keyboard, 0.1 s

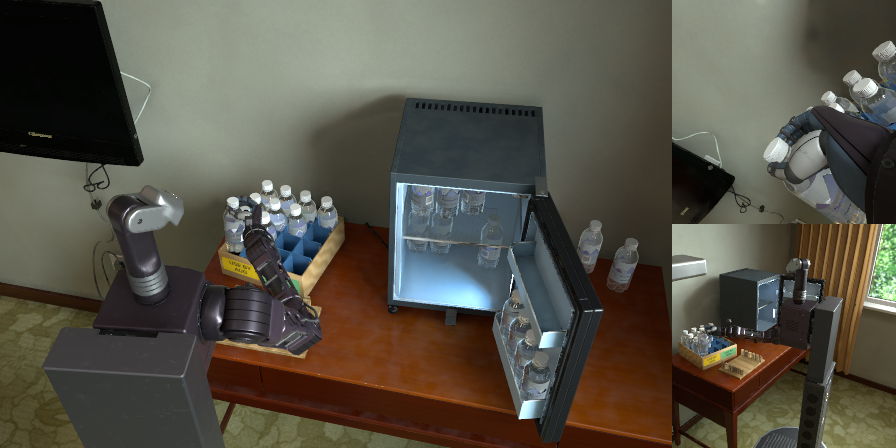R -321 1184 1442, -82 -5 57, 57 8 82, 24, tips 12 19 104, 20 57 105, 5 54 105, -9 36 47, -18 35 43. Base. Camera 1425, -2 66 75, 100 3 0

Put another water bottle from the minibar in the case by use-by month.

> a5 f7 s4 i1 l1 x15 index 0 -2 -1
